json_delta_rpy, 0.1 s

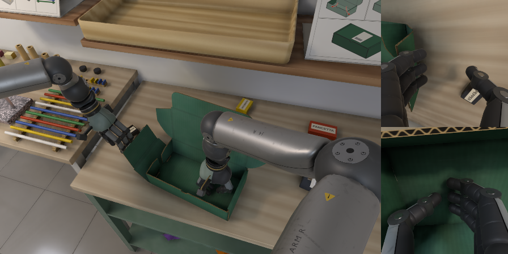R 524 -113 19, 1 2 -100, 13 99 2, 8, tips 0 -14 142, 23 12 145, 0 12 145, -23 13 145. L 544 239 89, -3 -37 -93, 14 92 -37, 60, tips 0 43 145, 23 -35 147, 0 -35 147, -23 -34 147. Base. Camera 142 -216 763, 61 27 -75, 35 -93 -6

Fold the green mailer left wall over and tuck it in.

{"right": {"grip": 0.08}, "left": {"position": {"x": -1.5, "y": -10.3, "z": 6.6}, "rotation": {"roll": 1.9, "pitch": -0.9, "yaw": 0.2}, "grip": 0.39, "index": {"index_x": 0.0, "index_y": 1.3, "index_z": -0.5}, "middle": {"middle_x": 0.0, "middle_y": 1.4, "middle_z": -0.5}, "ring": {"ring_x": 0.0, "ring_y": 1.5, "ring_z": -0.5}}}
